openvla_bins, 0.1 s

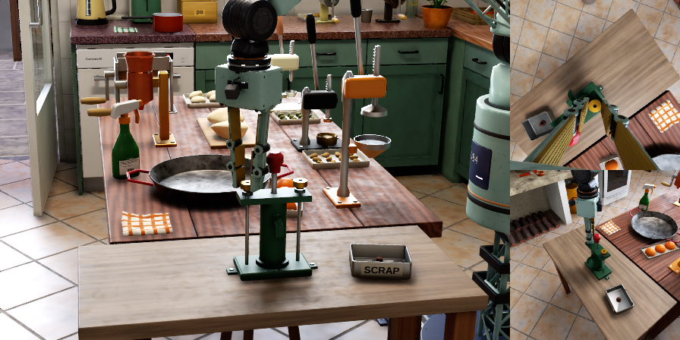R -15 16 1817, -1 95 31, -82 -19 54, 33. Camera 1562, 1 -95 -31

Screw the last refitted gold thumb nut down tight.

128 128 128 127 152 136 18
